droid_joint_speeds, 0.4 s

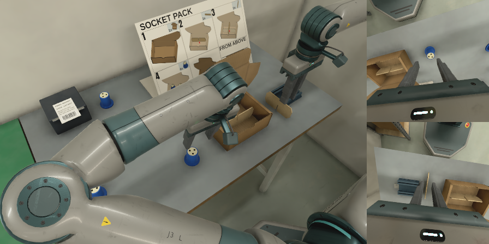R joints 115 42 -92 128 -67 90 -94, 438 -165 83, -1 0 -100, -1 100 0, 26. L joints 120 46 -92 135 103 -88 83, 456 186 104, 25 -1 -97, 10 99 1, 60. Torso joints 524. Base. Camera 136 455 694, 52 -36 -78, -56 -83 0

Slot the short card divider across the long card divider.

[0.00, 0.00, 0.00, 0.00, 0.00, 0.00, 0.00, 0.80, -0.03, 0.03, -0.09, 0.05, -0.11, 0.04, 0.12, 0.53, 0.002, 0.000, 0.000, 0.000]
